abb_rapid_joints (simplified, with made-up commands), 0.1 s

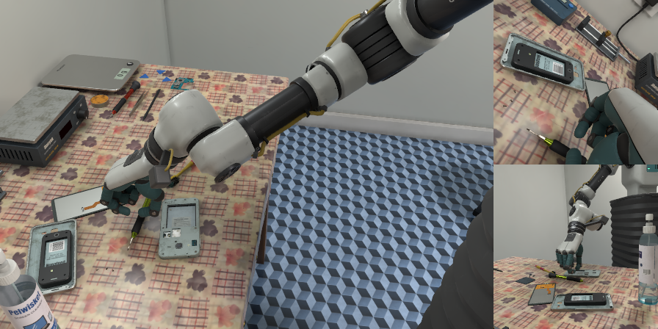R joints -13 44 87 14 -47 56, 366 -555 31, 2 2 -100, 74 -67 0, 5, tips 17 32 106, 18 61 107, 6 44 74, -10 40 66, -21 39 60. Torso joints 401. Camera 508 -36 577, -45 -62 -65, -82 58 1
MoveAbsJ [-13.3,43.6,86.5,13.7,-46.7,56.4], v10, fine, tool0;
g_MoveTo 5.0;
Set_thumb [17.2,32.4,106.3];
Set_index [18.2,60.8,107.4];
Set_middle [5.9,43.9,74.1];
Set_ring [-9.8,40.2,66.0];
Set_little [-21.4,39.1,59.9];
Set_torso [400.9];

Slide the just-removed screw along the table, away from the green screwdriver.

MoveAbsJ [-11.0,41.5,85.8,12.0,-49.2,54.3], v100, fine, tool0;
g_MoveTo 5.2;
Set_thumb [17.2,32.8,106.4];
Set_index [18.1,61.3,107.7];
Set_middle [5.9,44.1,74.4];
Set_ring [-10.7,40.3,65.9];
Set_little [-21.1,39.1,60.2];
